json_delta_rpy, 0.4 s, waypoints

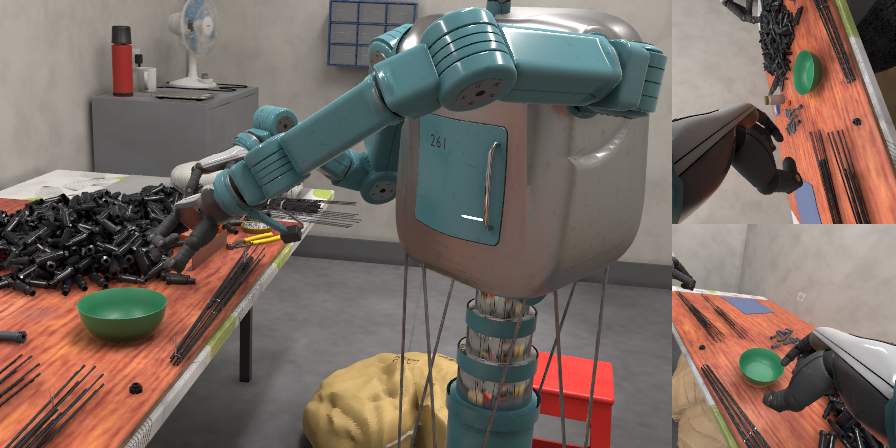R 414 -342 192, 31 32 -89, 92 -34 20, 31, tips 15 15 125, 15 78 125, 7 43 75. L 630 -67 206, 71 -2 -71, 3 100 0, 17, tips 17 -25 106, 17 -70 108, 6 -44 75. Camera 1037 902 553, -57 -78 -26, -81 58 4

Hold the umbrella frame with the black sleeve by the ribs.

{"right": {"position": {"x": -90.1, "y": -83.0, "z": 20.5}, "rotation": {"roll": 19.4, "pitch": 3.7, "yaw": -18.5}, "thumb": {"thumb_x": -0.1, "thumb_y": -0.4, "thumb_z": 0.0}, "index": {"index_x": 0.0, "index_y": -0.4, "index_z": 0.0}, "middle": {"middle_x": 0.0, "middle_y": 0.0, "middle_z": 0.1}}, "left": {"position": {"x": 23.8, "y": -45.2, "z": -2.9}, "rotation": {"roll": -0.2, "pitch": -0.5, "yaw": -0.7}, "thumb": {"thumb_x": -0.2, "thumb_y": 0.1, "thumb_z": 0.0}, "index": {"index_x": -0.2, "index_y": 0.3, "index_z": -0.8}, "middle": {"middle_x": 0.8, "middle_y": 0.1, "middle_z": -0.2}}}
